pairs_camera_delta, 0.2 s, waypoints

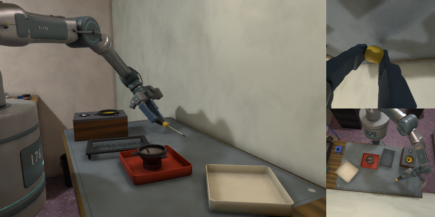R -18 46 1196, 58 78 -21, 53 -17 83, 29. Base. Camera 1140, -2 -98 -19

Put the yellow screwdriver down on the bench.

position x=-5 y=+21 z=+7 rotation rx=+2.7 ry=-0.4 rz=+4.3 grip=-29 | base forward=+0 left=+0 turn_left=+0.0
